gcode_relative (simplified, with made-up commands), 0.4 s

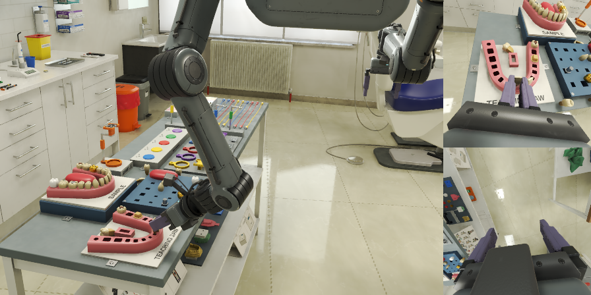R 605 -213 304, 0 0 -100, 0 -100 0, 94. L -79 367 69, 20 76 -62, 97 -24 1, 14. Base. Camera -1032 -28 690, 91 22 -37, 24 -97 3

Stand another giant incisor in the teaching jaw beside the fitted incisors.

T2 G91 G1 X0.1 Y0.0 Z-8.2 A0.0 B0.0 C0.0 S9.8
